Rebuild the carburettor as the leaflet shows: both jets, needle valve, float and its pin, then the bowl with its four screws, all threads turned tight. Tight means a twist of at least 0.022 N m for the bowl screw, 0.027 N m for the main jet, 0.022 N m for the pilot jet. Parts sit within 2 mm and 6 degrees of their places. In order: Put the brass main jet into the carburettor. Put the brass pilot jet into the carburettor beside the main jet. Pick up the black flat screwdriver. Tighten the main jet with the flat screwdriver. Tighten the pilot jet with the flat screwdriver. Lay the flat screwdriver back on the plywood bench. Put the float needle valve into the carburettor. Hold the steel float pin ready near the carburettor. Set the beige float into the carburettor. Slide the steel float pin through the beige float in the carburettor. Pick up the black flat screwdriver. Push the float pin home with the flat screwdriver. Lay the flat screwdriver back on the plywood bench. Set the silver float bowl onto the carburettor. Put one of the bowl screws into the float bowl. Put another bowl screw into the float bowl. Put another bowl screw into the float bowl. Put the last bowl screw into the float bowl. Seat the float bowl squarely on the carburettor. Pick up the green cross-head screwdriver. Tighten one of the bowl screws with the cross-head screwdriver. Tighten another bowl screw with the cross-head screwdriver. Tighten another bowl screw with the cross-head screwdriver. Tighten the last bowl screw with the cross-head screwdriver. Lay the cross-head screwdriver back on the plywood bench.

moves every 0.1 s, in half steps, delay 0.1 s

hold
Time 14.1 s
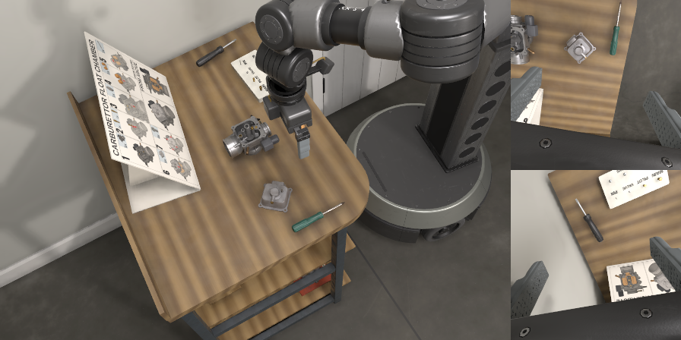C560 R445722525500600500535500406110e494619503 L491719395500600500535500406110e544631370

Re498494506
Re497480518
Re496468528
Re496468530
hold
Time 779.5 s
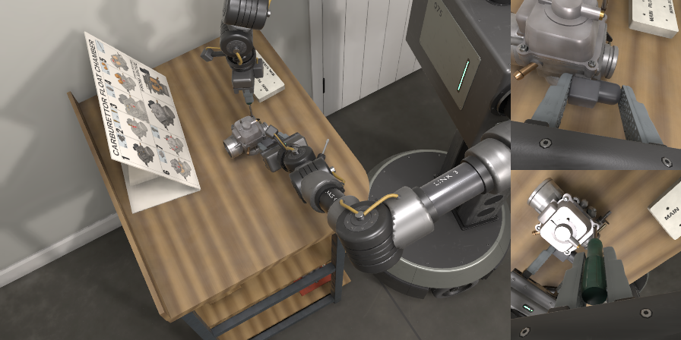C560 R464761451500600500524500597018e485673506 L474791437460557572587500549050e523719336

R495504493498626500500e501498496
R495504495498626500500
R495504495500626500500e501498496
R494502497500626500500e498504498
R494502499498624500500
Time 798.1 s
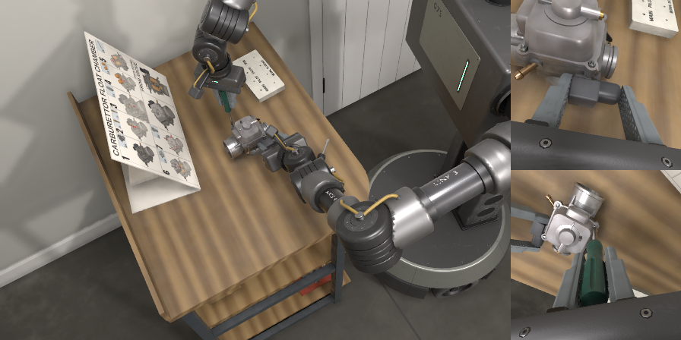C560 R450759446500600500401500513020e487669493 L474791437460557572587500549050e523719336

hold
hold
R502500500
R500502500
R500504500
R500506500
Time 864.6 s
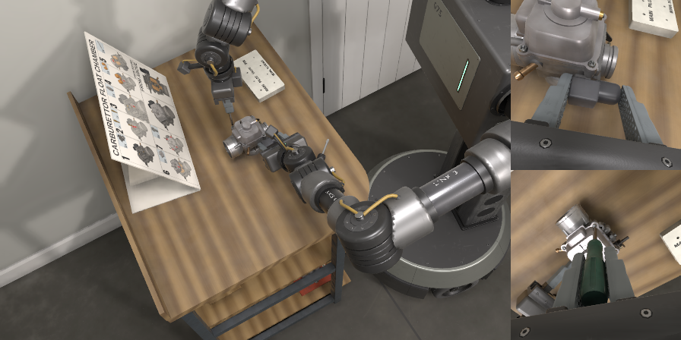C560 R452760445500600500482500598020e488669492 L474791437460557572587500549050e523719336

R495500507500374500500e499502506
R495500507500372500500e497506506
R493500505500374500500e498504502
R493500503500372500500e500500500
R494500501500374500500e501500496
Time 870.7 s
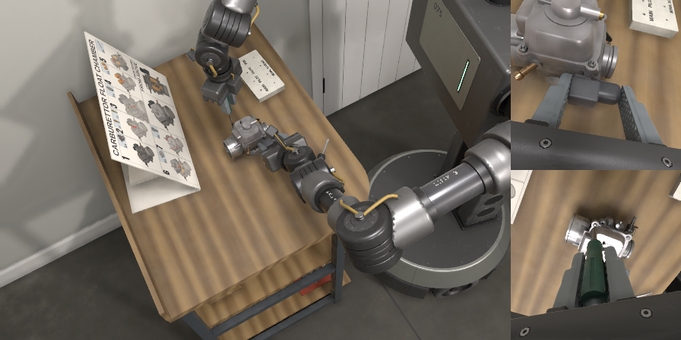C560 R452760444500600500525500597020e488669492 L474791437460557572587500549050e523719336

R499498506500374500500e499502508
R497500506498374500500e496504509
R497500508500374500500e499500506
R495500505500372500500e497504504
R495500505500372500500e498504502
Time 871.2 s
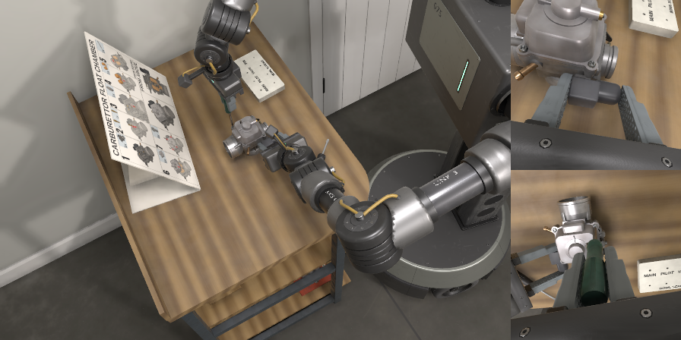C560 R451760446500600500427500569020e487669494 L474791437460557572587500549050e523719336

R493500503500374500500e500500500
R494498501500374500500e500502498
R494498501500380500500e498504498
R496500501500422500500
R498500500500464500500
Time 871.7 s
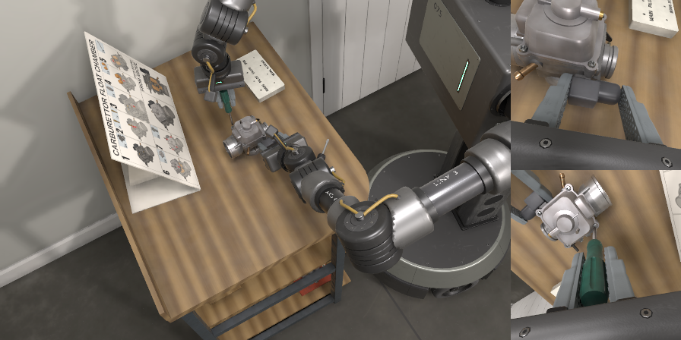C560 R450760446500600500404500473020e487670493 L474791437460557572587500549050e523719336

hold
R500500500
R500502500
R500504500
R500506500
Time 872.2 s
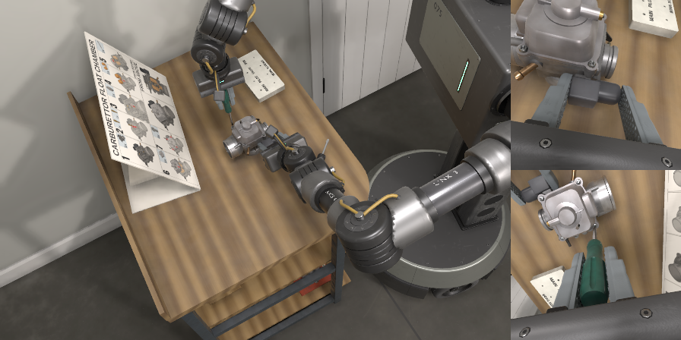C560 R449760446500600500406500465020e487670493 L474791437460557572587500549050e523719336

R500508500
hold
hold
hold
R500496502
R500492502
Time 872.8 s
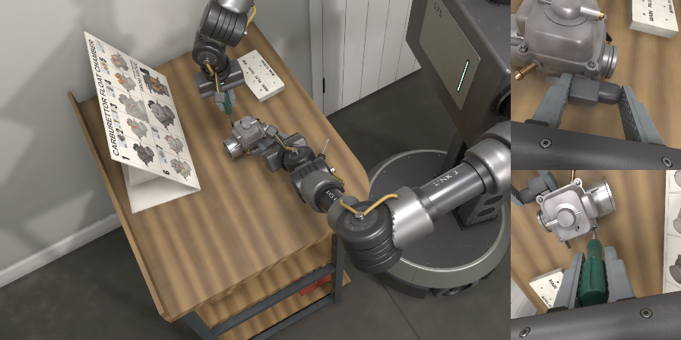C560 R449761446500600500406500465020e487671493 L474791437460557572587500549050e523719336

R500488500
R500486500
R500476500
R500468500
R500472500
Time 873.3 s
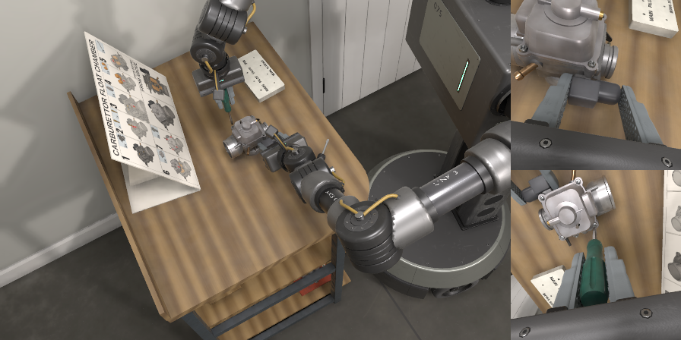C560 R449758446500600500406500466020e487669493 L474791437460557572587500549050e523719336

hold
hold
hold
R500522498500496500500
R500538498498494500500
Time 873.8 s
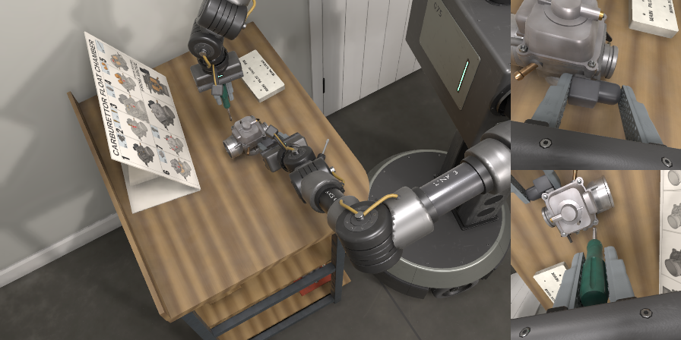C560 R449755446500600500406500465020e488668493 L474791437460557572587500549050e523719336

R502536498
hold
R500502500
hold
hold
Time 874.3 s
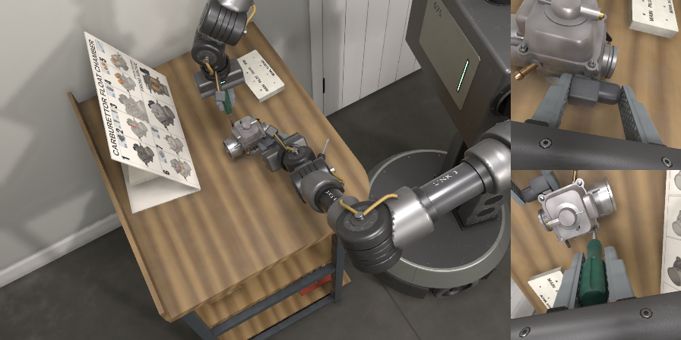C560 R449761446500600499407500463020e487671493 L474791437460557572587500549050e523719336

R500502500
R500506500
R502510500
hold
hold
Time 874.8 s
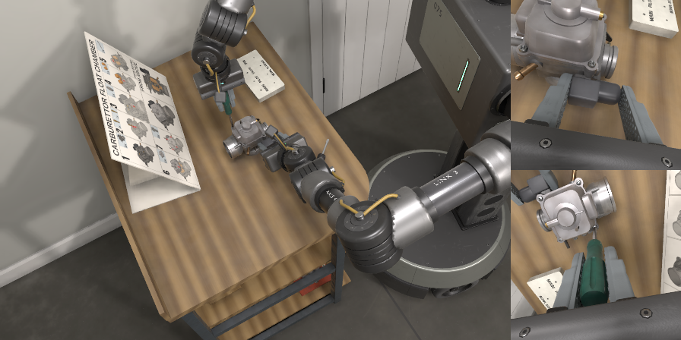C560 R449762446500600500407499463020e487671493 L474791437460557572587500549050e523719336

R500504500
hold
hold
R504506501500548500500
R506508499500596498500
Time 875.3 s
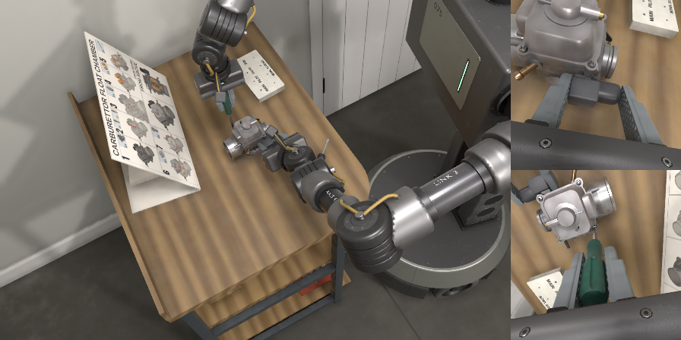C560 R449762446500600499407500464020e487671493 L474791437460557572587500549050e523719336

R506508499500624498500
R507508497500626498500
R507508497500628500500e492520509
R507508495498630500500e495512505
R505508495498628498500e500504502
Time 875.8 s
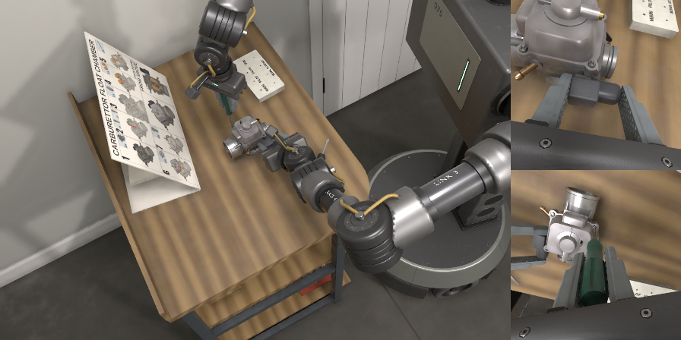C560 R451762446499600500427500569020e484676495 L474791437460557572587500549050e523719336

R503508492498628498500e499506496
R503506492500628498500e499506494
R501506492500630500500e499504494
R499506492498630500500e497508495
R499506492498628498500e499504494
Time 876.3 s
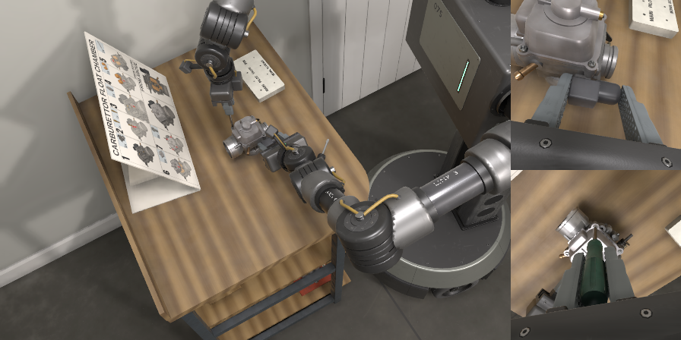C560 R451762444500600500516500599020e484676494 L474791437460557572587500549050e523719336

R497506493498628498500e497508493
R495506493498628498500e499504492
R495506495500628500500e499506494
R495506495500628500500e499506494
R494506497500630500500e498506498
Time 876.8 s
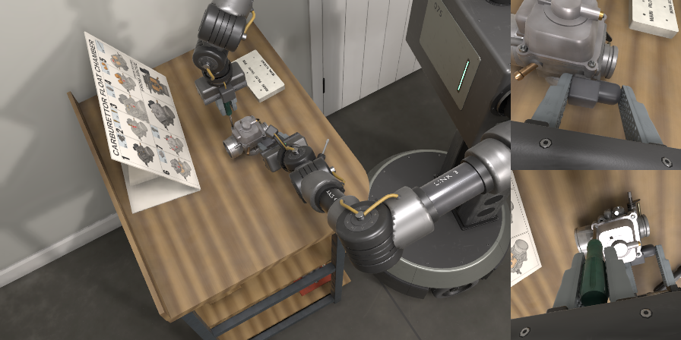C560 R450762443500600500597500524020e485677492 L474791437460557572587500549050e523719336

R494506499498628500500e498506500
R494506501498628500500e498506502
R493506503498630500500e499502504
R493506505498630498500e497506504
R495506505498622500500e497504504
